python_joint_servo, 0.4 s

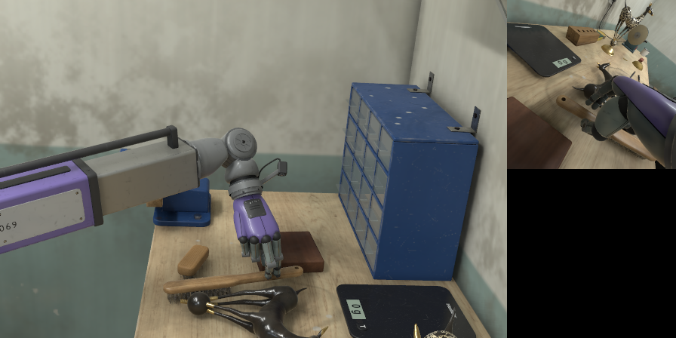R joints 15 96 169 -40 -99 105, 651 -286 932, 10 -10 -99, -52 -85 3, 27, tips 14 26 122, 23 69 123, 6 69 123, -8 29 66, -18 31 58. Torso joints 563. Camera -183 -943 1554, 71 60 -37, 67 -74 6
arm.servo_j([0.255, 1.667, 0.169, -0.694, -1.720, 1.825])
arm.gripper.move(0.027)
arm.move_thumb(0.014, 0.026, 0.122)
arm.move_index(0.023, 0.069, 0.123)
arm.move_middle(0.006, 0.069, 0.123)
arm.move_ring(-0.008, 0.029, 0.066)
arm.move_little(-0.018, 0.031, 0.058)
torso.move(0.563)

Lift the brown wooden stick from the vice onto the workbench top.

arm.servo_j([0.205, 1.791, 0.160, -0.714, -1.778, 1.668])
arm.gripper.move(0.049)
arm.move_thumb(0.015, 0.016, 0.122)
arm.move_index(0.023, 0.079, 0.123)
arm.move_middle(0.006, 0.079, 0.123)
arm.move_ring(-0.008, 0.030, 0.076)
arm.move_little(-0.018, 0.032, 0.069)
